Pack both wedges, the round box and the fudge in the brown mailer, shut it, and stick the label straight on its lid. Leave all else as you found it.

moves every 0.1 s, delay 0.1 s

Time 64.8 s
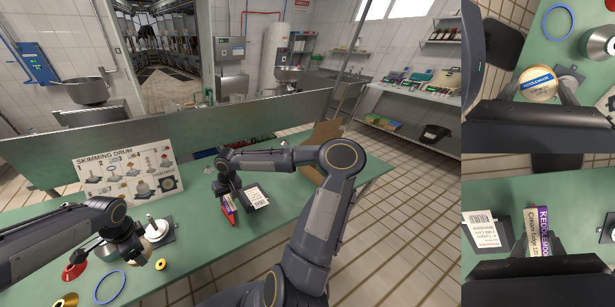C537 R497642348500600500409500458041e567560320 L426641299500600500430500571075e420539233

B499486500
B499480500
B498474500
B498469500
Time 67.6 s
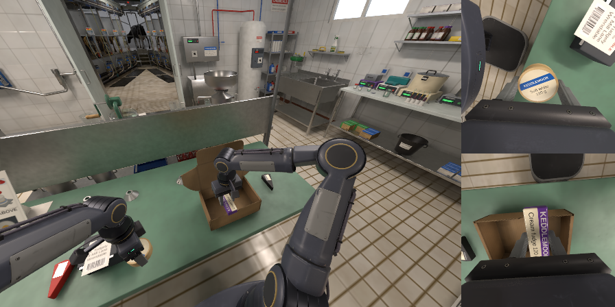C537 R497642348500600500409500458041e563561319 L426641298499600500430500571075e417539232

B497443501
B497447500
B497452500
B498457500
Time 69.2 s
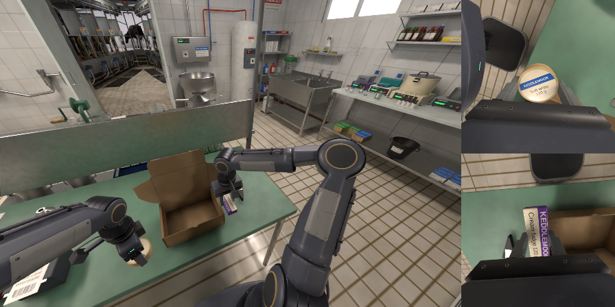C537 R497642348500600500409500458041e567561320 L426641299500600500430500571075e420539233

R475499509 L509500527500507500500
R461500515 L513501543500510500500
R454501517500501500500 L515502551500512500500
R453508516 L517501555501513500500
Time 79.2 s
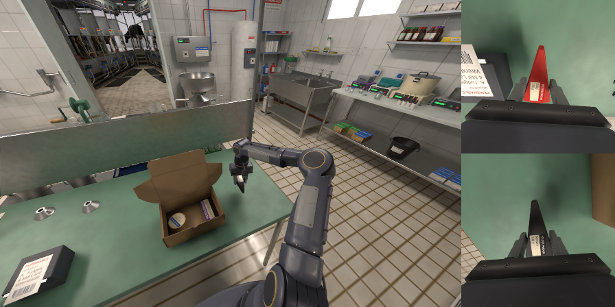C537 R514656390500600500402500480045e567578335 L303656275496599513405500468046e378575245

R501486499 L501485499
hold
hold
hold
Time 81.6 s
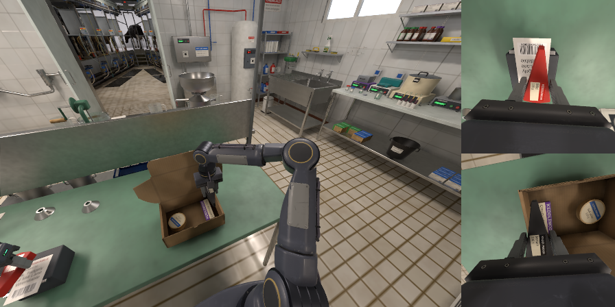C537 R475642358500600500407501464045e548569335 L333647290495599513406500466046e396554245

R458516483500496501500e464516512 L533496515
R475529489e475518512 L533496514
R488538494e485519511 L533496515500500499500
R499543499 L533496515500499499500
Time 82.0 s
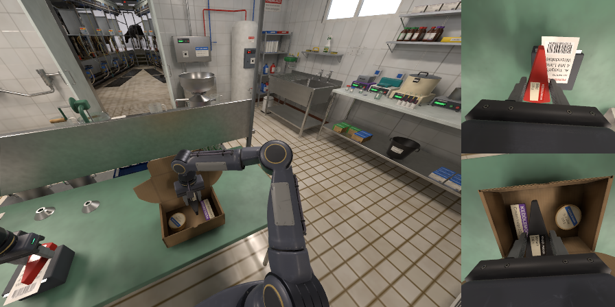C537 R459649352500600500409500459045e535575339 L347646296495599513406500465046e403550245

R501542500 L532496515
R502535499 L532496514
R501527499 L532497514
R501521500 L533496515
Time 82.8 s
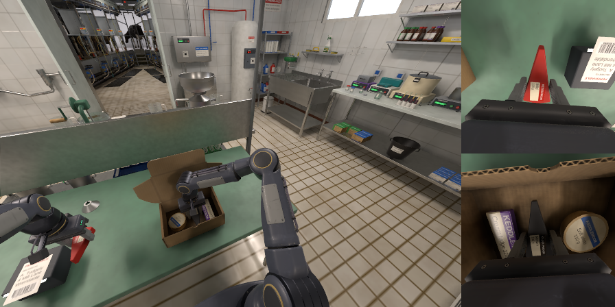C537 R458674351500600500409500458050e530586344 L372644309495599513407500463046e412545245

L533497515
L532497515500499500500
L532497515
L532497514
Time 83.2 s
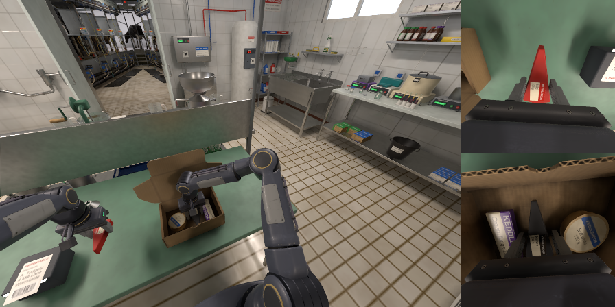C537 R458674351500600500409500459054e530586344 L386643316495599513407500463046e416544247

R501497499 L532498514
R501485499 L533498515
R501470499 L532498515501499500500
R500455500 L532497515
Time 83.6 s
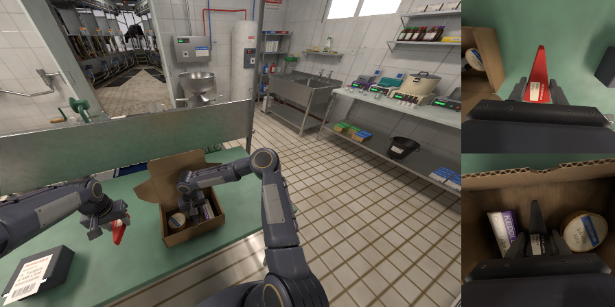C537 R458671351500600500409500459054e531584344 L399642322495599513407500462046e421543250

R501446500500499501497e509479490 L533498515
R505443501501497502500e515479489 L533498516
R512445504502493504500e524479488 L536499517500499500500
R522454509503485509500 L543499520
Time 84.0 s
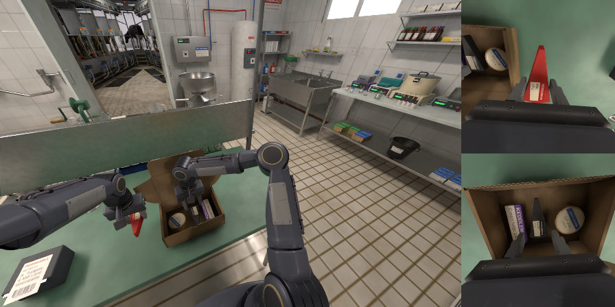C537 R458651352499600501410499457054e535576339 L412642329495599513408500461046e426543255

R532466513505478513497 L550498524e526505522
R537479515506475515500 L552499526
R538485515506474516497 L553499526500499500500
R538488514506474516500e561512484 L552499526
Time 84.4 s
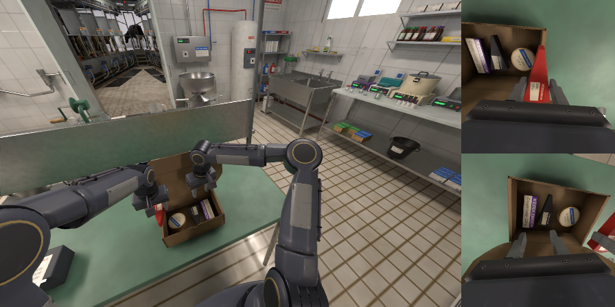C537 R469636357482598504425489435048e555569333 L430642339494599513408500461046e435545263

R538488514506474516497e558520486 L552500525500499499500
R538487513506474516500e553528488 L545509522
R537487514506474516497e547534490 L537520518
R533489516506474515500e537541496 L523534511501499500500
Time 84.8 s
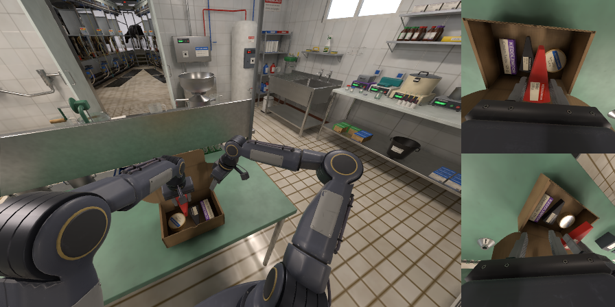C537 R485631363458591501458482411042e579577327 L451643349494599512409500459046e446550272

R527490519506474515497 L509540504
R518493525506474516500 L500539499
R510495531506474516497 L498531498
R502497536507473516500 L499524498
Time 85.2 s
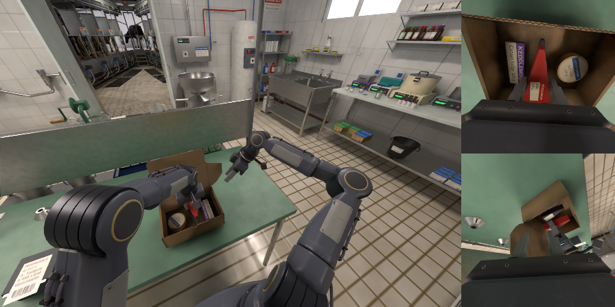C537 R496627371440580490496484401036e590593327 L457658352494599513409500458046e451556280

R496498537507475515497 L499517499500500500509
R494499534506478513500 L499510499
R495500525504483509497
R497499513503490505500
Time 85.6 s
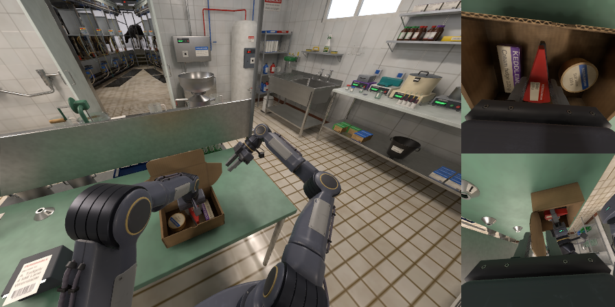C537 R496626386431567473533496406030e579607339 L457667352494599513409500458051e452560283

hold
hold
hold
hold
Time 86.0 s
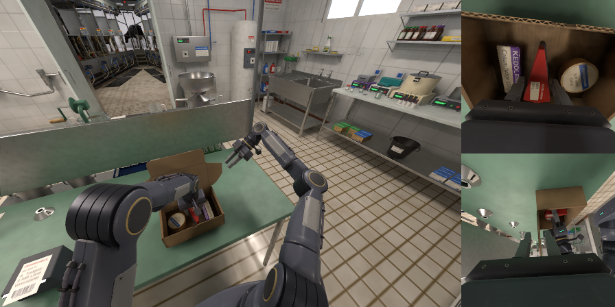C537 R496626390430564468542500409027e574609342 L457666352494599513409500458055e452559284

L499497499
L500487498
L500474498
L499463498501501500500
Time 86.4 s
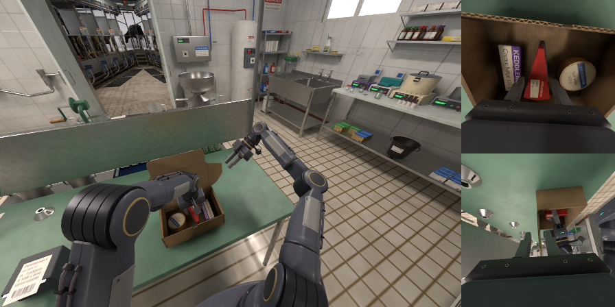C537 R496626390430564468541500409027e574609342 L457663352494599513409500458055e451559283

L496458498501502499496
L488459494504508498500
L478463489507514497500
L469471484510520496500
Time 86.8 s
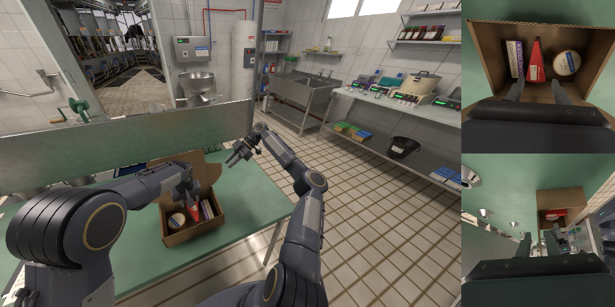C537 R496627390430564468541500409027e573609342 L454647351497599517406503465053e447552275

L465479482512523496497
L464483481512524496500
L463483481513525495497
L463484481513525495500
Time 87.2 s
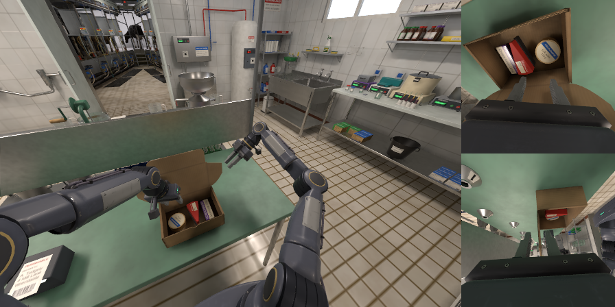C537 R496626390430564468541500409027e574609342 L440638344511594532401512498045e429544259

L462483479513526495497
L465483479512525496500
L464484480512525496497
L464485484513526495500
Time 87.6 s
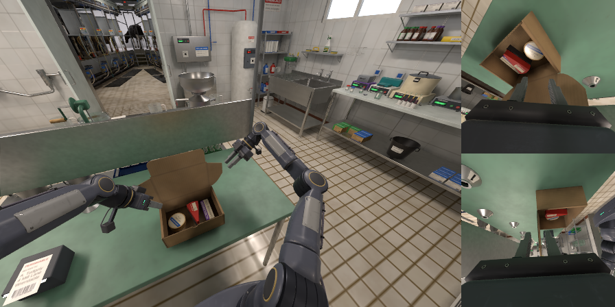C537 R496626390430564468541500409027e574609342 L425631336530586541408515536039e412544244

L465487490513525495497
L466490500513525495500
L467493511513526495497
L469497521513526495500
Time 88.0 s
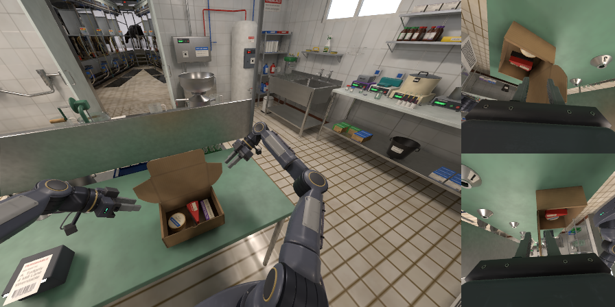C537 R496626390430564468541500409027e574609343 L411626334551576541428512568033e401549239

L470499527513525495497
L476500525511520496500
L482500519509516497497
L490499510505509499500
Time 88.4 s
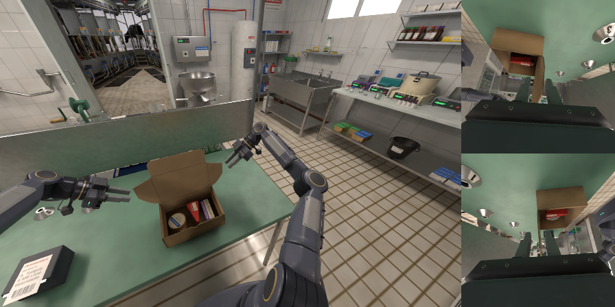C537 R496627390430565468541500409027e574609342 L400626344568565533454502589027e388565252

hold
hold
hold
hold
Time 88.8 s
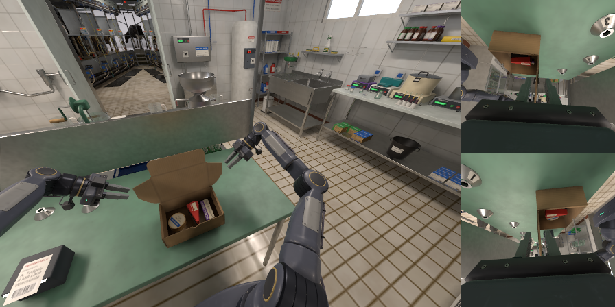C537 R496626390430565468541500409027e574609342 L398626346570564531459500591027e386569257

hold
hold
R499499499 L499500498
hold
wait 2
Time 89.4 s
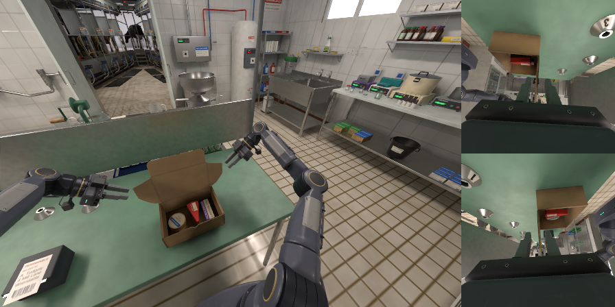C537 R496626390430565468541500409027e574609342 L398626346570564531459500591027e386569256

R489503493500500500495e497507503 L512503504500500500496
R477507488500500500489 L524507510500500500489
R468510484 L533509514
R466510483500502500490 L535510514500498500486
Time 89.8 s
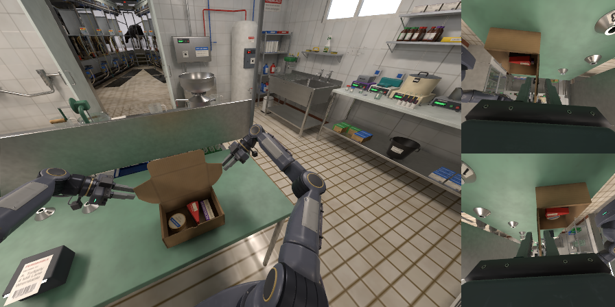C537 R490629387430565468541500409017e573611343 L404629349570564531459500591027e387570258

R471508484501510498500 L530508510499489502500
R480505486502520496500 L523505505498480504500
R490501488502528494500e526480483 L515501499497472506500
R496499491501532493500e524469480 L510499497495468506500
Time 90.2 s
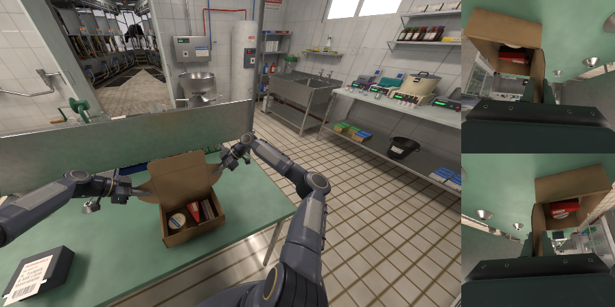C537 R479633381429568482524500403013e577610341 L416632353561567542443501582013e391564257

R499498493500534492500e519459478 L506499496494466505500
R499498493500534493497 L505499496494466505497
R498499493499534493500 L505500496493466505500
R498499493497534493500 L505499497493467504508
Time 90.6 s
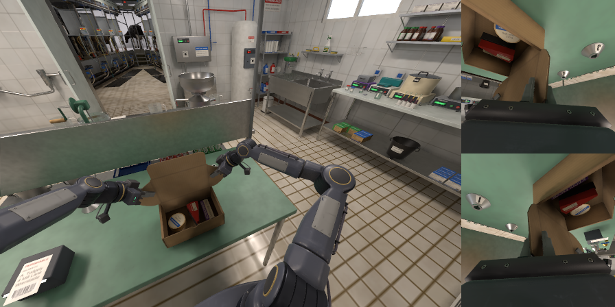C537 R478632379436575515477500403014e584594333 L418632351531575558411501546014e403551249

R497499494496534493500e473442483 L506499499492467502500
R497499494496533493500e467452487 L505499499492467501500e561483513
R497498495495533494500 L506499500492467501500e566489516
R496498495495534494500 L507499500492466501500
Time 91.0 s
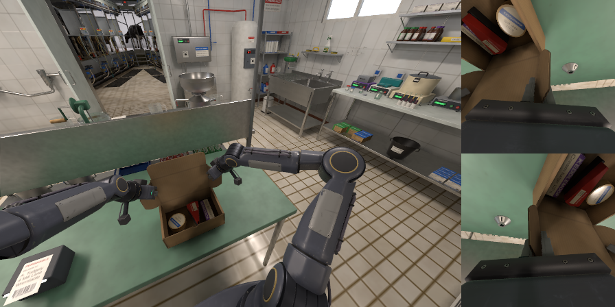C537 R477632377457582537435500424011e575571325 L420632351502582557400502501012e423542251

R495498496494534495500 L506498501492466500500
R495497496494533496500 L505497501492468499500
R496498497494528497500 L505498502494473499500
R496498497495521497500 L504498501495479499500
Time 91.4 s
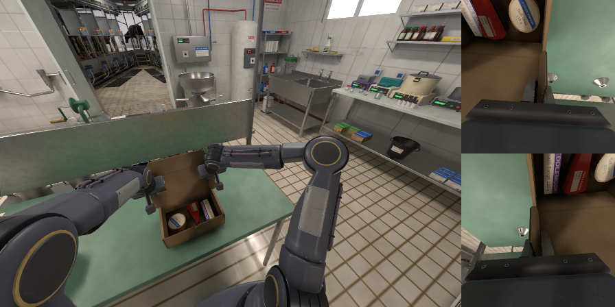C537 R475632376481588544408499461011e560561324 L422632351480588543410501456012e447542258

R497499497497512498500 L503499500497488500500
R498499497499504499500e496503505
R502497497501494501500 L500497496501506501500
R505495496503486501503 L499495494503515502503
